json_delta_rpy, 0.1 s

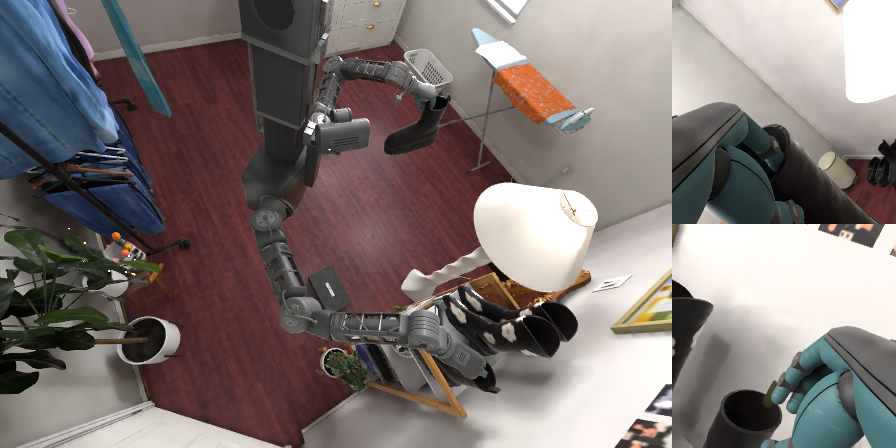R 728 -454 1378, 47 5 -88, 85 -29 44, 31, tips 15 24 124, 23 70 125, 6 70 125, -10 40 67. L 440 482 1360, 39 28 -88, -89 -15 -43, 5, tips 15 -33 125, 23 -56 124, 6 -50 126, -11 -43 56. Base. Camera 248 -607 2167, 1 45 -89, 93 32 17

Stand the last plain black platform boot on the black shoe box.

{"right": {"position": {"x": 9.8, "y": 2.7, "z": -8.2}}, "left": {"grip": 0.00}}
